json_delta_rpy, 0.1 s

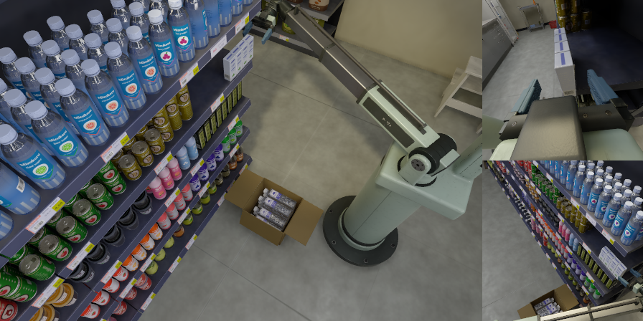R -90 -903 1101, 96 -1 -29, -1 -100 0, 94. Camera 1020 -268 2028, -45 -29 -84, -53 85 -1

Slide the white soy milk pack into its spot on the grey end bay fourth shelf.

{"arm": {"position": {"x": 14.4, "y": -0.2, "z": -0.6}}}
